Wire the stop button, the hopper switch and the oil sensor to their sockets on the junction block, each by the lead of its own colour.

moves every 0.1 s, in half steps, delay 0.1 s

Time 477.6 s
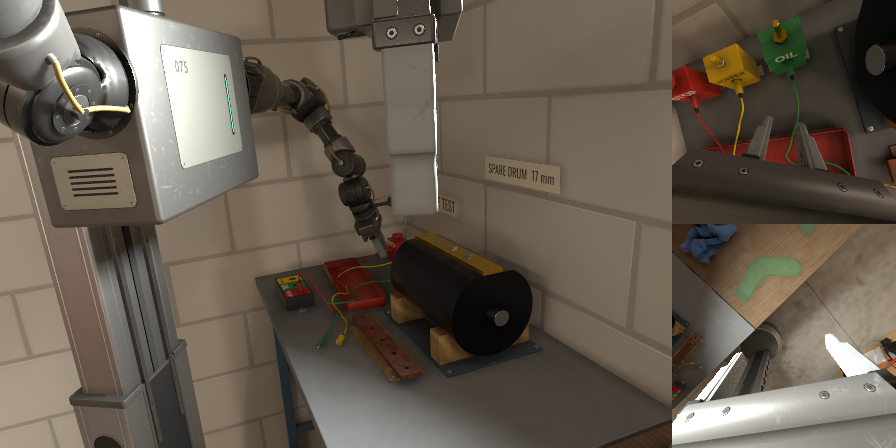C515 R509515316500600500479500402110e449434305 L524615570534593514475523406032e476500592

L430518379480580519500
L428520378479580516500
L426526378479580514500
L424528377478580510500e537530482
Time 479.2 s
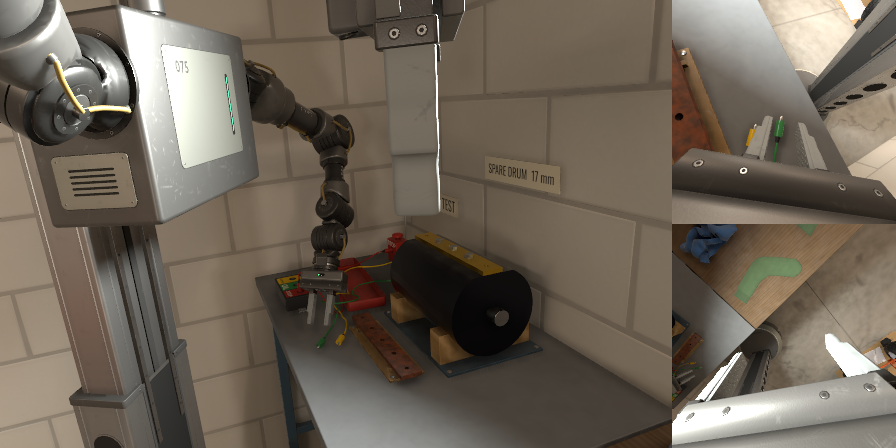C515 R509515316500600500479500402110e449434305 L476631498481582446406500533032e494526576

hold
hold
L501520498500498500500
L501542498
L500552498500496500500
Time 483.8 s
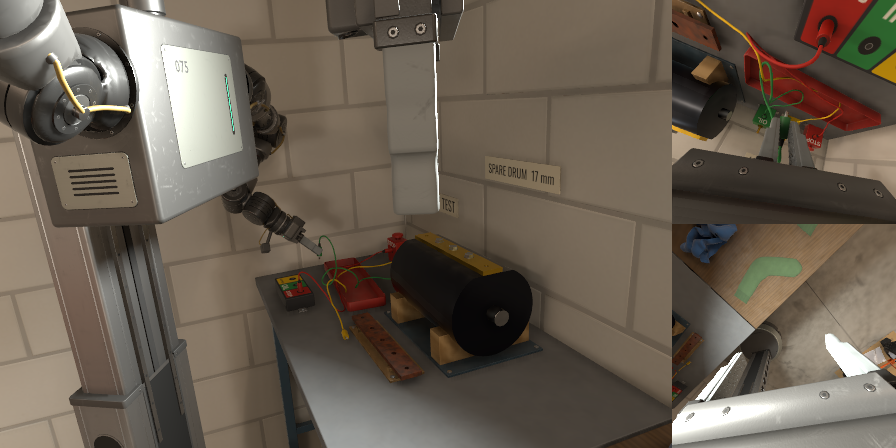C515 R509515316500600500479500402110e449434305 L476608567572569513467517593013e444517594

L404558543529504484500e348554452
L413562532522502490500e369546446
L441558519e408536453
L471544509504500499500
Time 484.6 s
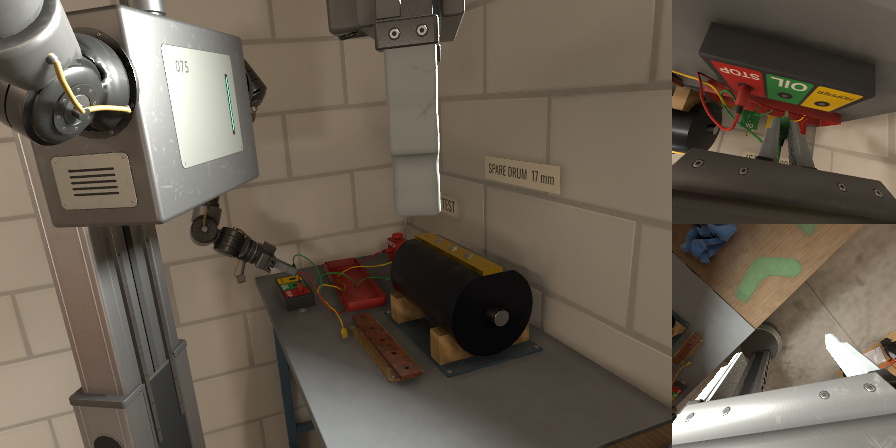C515 R510515316500600500479500402110e449434305 L456625576578557524471500596013e410530581

hold
hold
L502512493502500500500
L503526489503500497500
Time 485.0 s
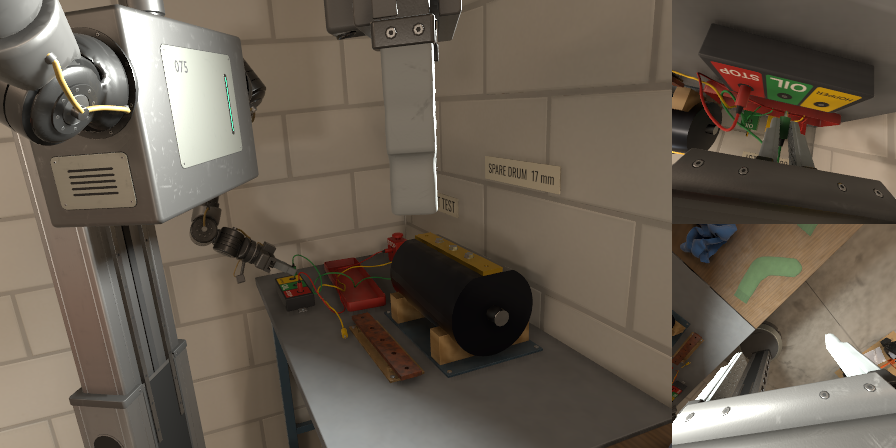C515 R509515316500600500479500402110e449434305 L455625576578557524471500596013e410530581

L501528489
L501522496
L500518500
L500520500
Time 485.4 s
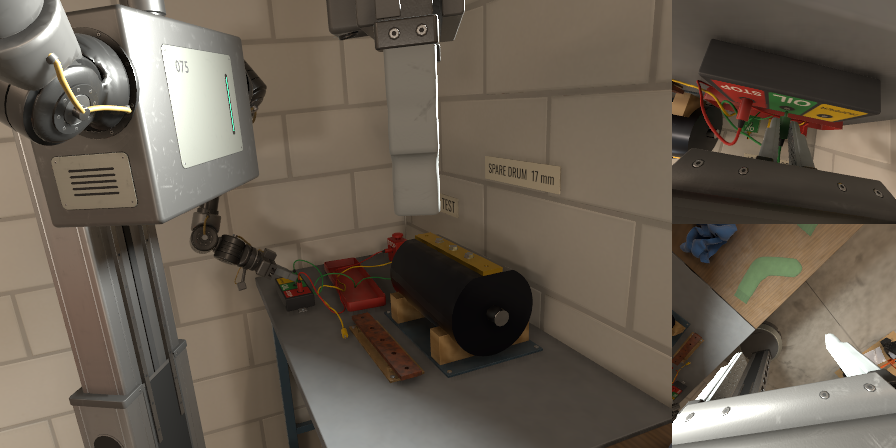C515 R509515316500600500479500402110e449434305 L456629574579556525471499596013e408535577

L500522498
L500524500
L498522500
hold
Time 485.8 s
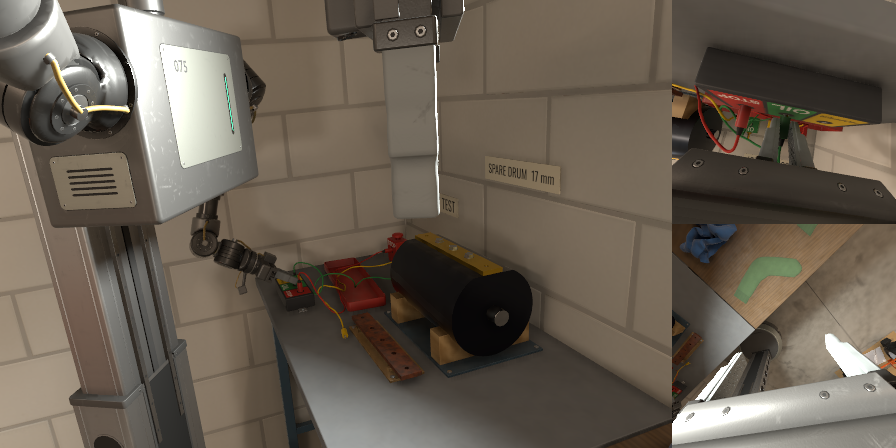C515 R509515315500600500479500402110e449434305 L456631574580554525470499596013e407538575

hold
hold
hold
L500506500
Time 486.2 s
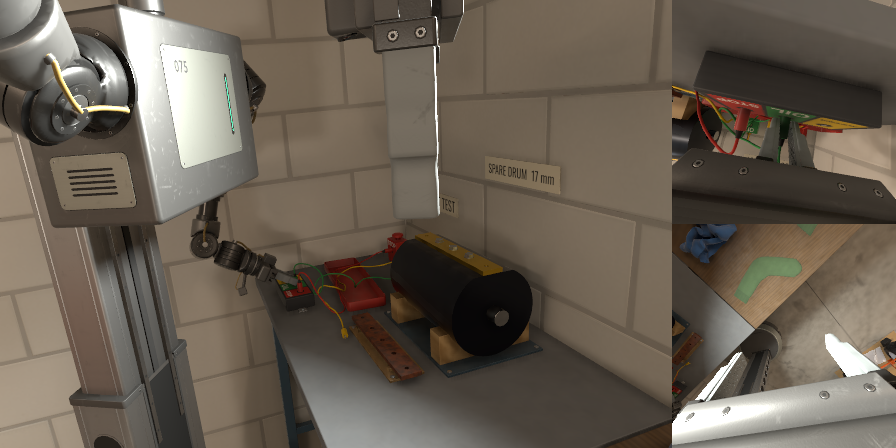C515 R509515315500600500479500402110e449434305 L456632574580554525471499596013e407538575

L500498500
L500498500497500505500
hold
hold
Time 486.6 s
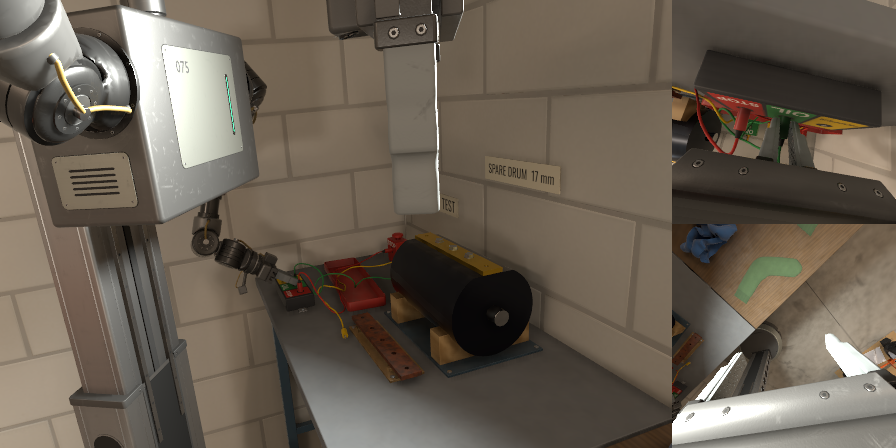C515 R509515316500600500479499402110e449434305 L456632574579556524471500596013e408537576

hold
L500496498
hold
hold
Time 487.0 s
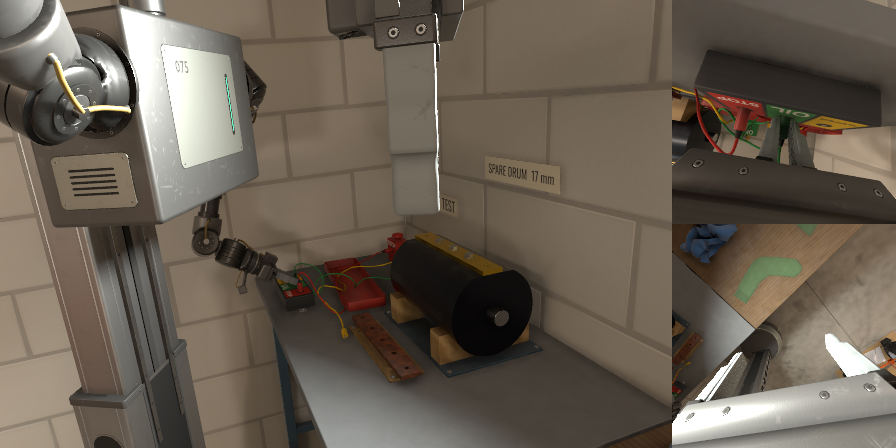C515 R509515316500600500479500402110e449434305 L456632574579557525470500596013e408537576

hold
hold
L500498498501500498519
hold
L500500498
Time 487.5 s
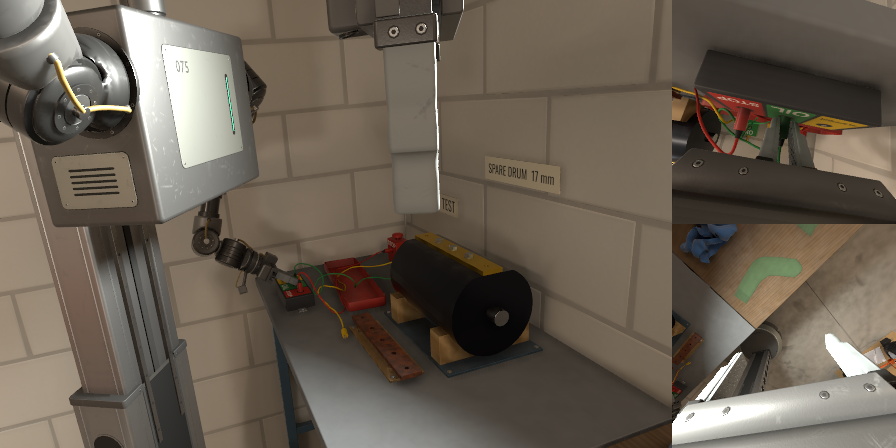C515 R509515316500600500479500402110e449434305 L456632574579556525470500596013e408537576

hold
L498502500
hold
hold
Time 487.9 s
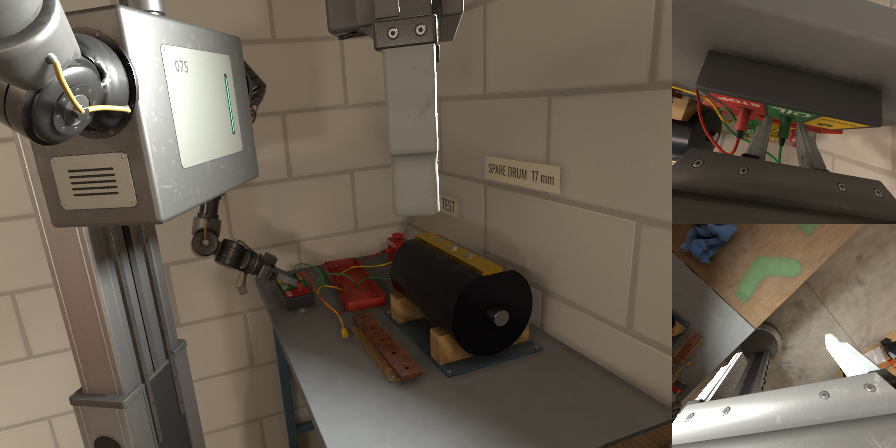C515 R509515316500600500479500402110e449434305 L456632574579556525470499596032e408537576

hold
hold
L480488495500500502500
L461478485497502503500
L447478454482508509500
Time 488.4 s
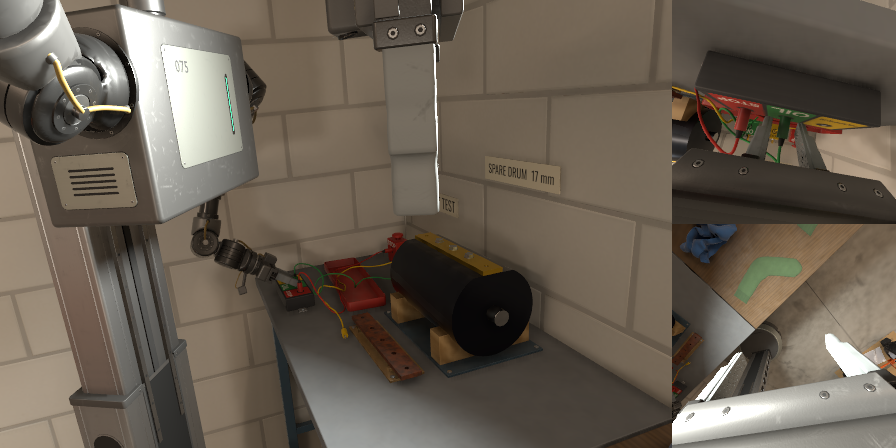C515 R509515316500600500479500402110e449434305 L455632574579556525470499596032e408537576

L452486423464516513500
L470504396447522519500
L489520381434522525500
L502520376427514529500
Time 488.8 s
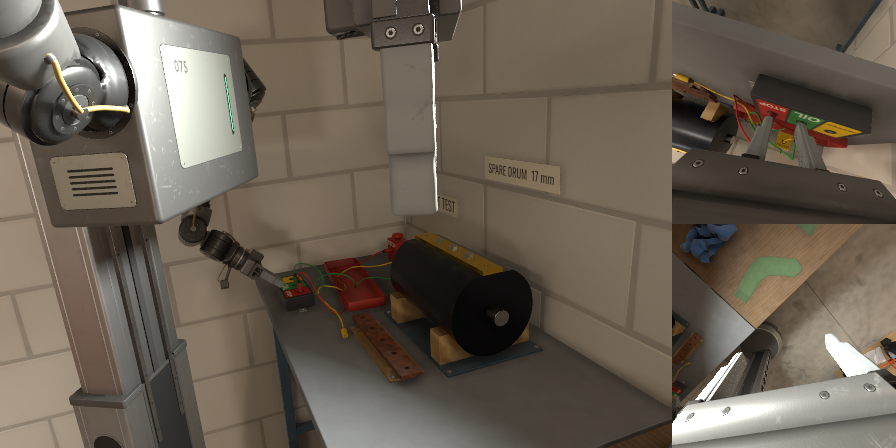C515 R509515316500600500479500402110e449434305 L446629561575565505478517596032e408530580

L506510377424504534500
L513496381426490535500
L522486381427478537500
L530482383432470540500
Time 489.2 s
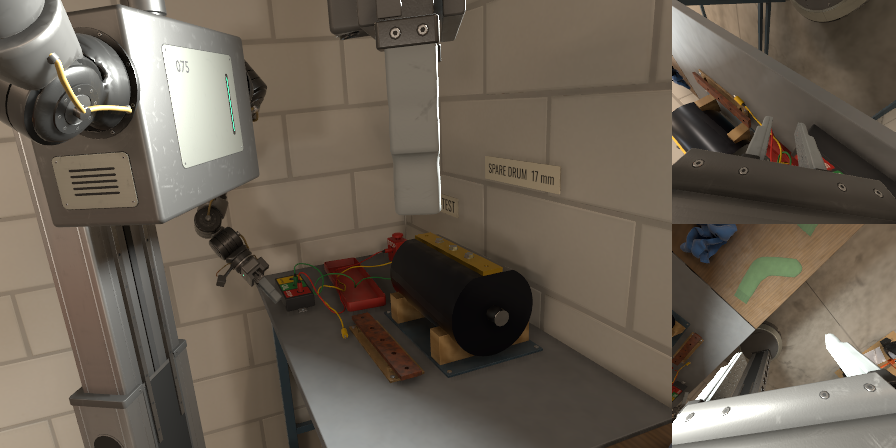C515 R509515316500600500479500402110e449434305 L447631537561573468473556578032e420527586

L538482387435468543500
L546484398439468546500e552516503
L554488404441468552500
L566498417447470559500
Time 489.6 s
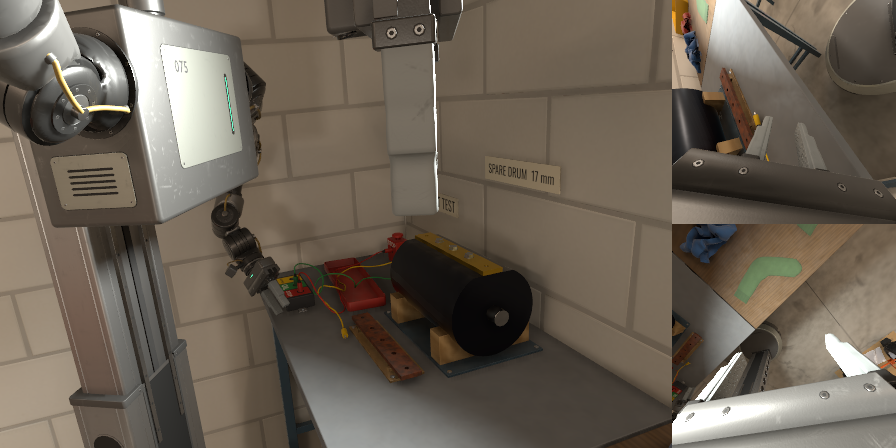C515 R509515316500600500479500402110e449434305 L454628515550570449442571540032e428529587

L578506431454472563500
L592516456466476570500
L606520479478480576500
L612518509498482573500
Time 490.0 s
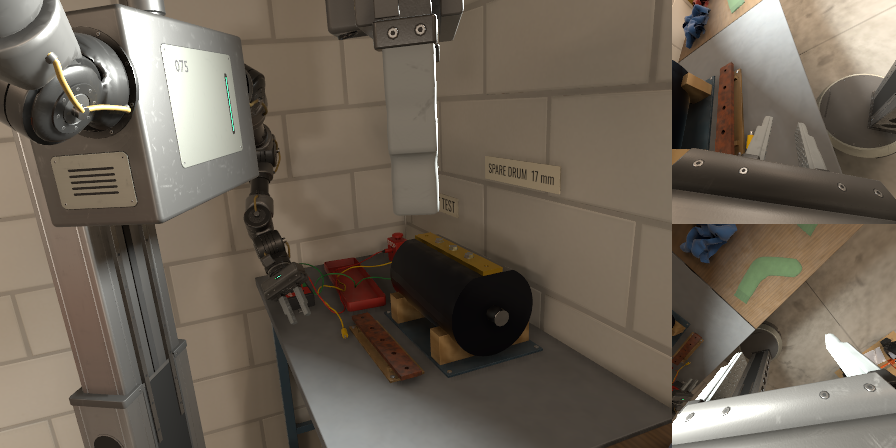C515 R509515316500600500479500402110e449434305 L468629502533568435412548505032e442533587

L609512530512482565500
L586504538518484549500
L558498533517488533500
L530498519511492518500
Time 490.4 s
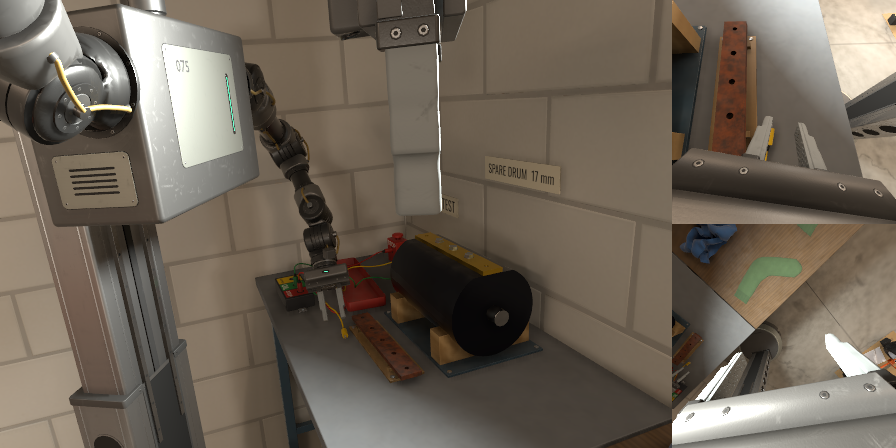C515 R510515316500600500479500402110e449434305 L488631505509579439400507494032e460531587

hold
L500500502
hold
hold
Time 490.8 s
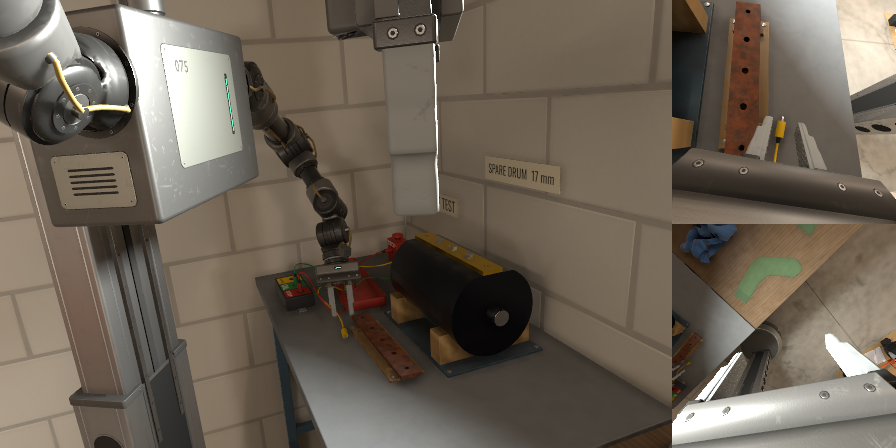C515 R509515316500600500479500402110e449434305 L491631508505582443400499490032e463531586

hold
L496522499
L492542500
L488552501
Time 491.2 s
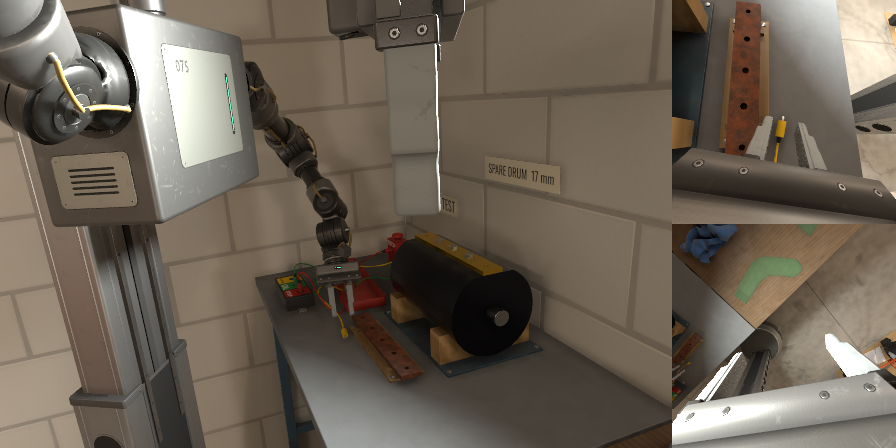C515 R509515316500600500479500402110e449434305 L491632508505582443400500491032e463532586

L492546502
L494540500
L496530499
L498518499
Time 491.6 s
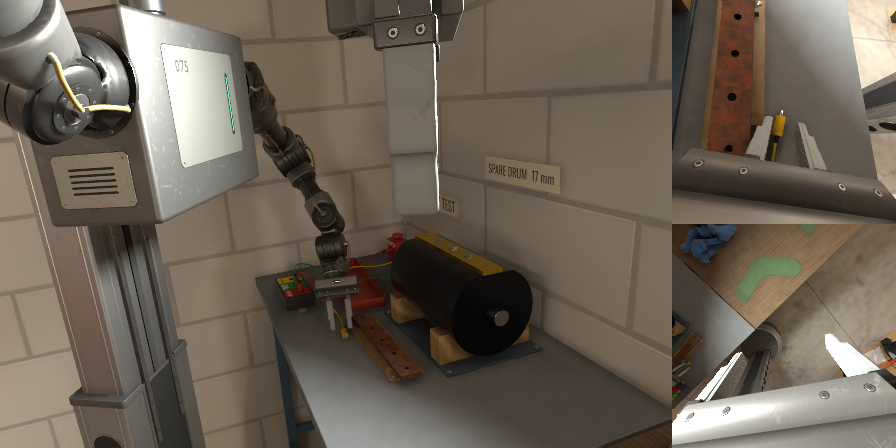C515 R509515316500600500479500402110e449434305 L489642508505582443400500491032e461538583

hold
hold
L500500500500498500468
hold
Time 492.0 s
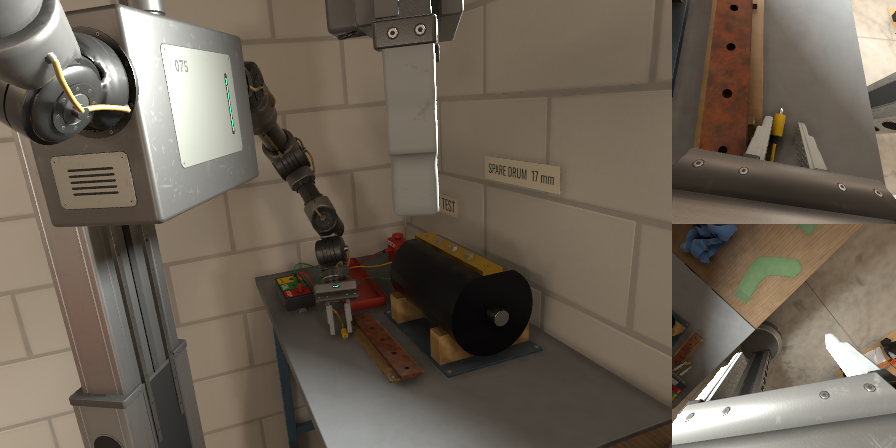C515 R509515316500600500479500402110e449434305 L489644508505582443400500491032e461540582

L500500500500500500500
hold
hold
hold
